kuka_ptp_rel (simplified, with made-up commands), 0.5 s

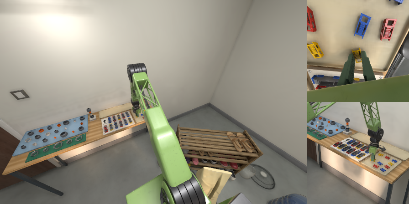R joints 5 62 95 0 23 -116, 913 -76 9, 0 0 -100, -93 -37 0, 19. Torso joints 816. Base. Camera 17 155 930, 71 -36 -61, -45 -89 0

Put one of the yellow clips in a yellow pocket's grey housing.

PTP_REL {A1 -0.78, A2 -2.36, A3 1.00, A4 -0.04, A5 1.28, A6 4.95}
GRIP(15.1)
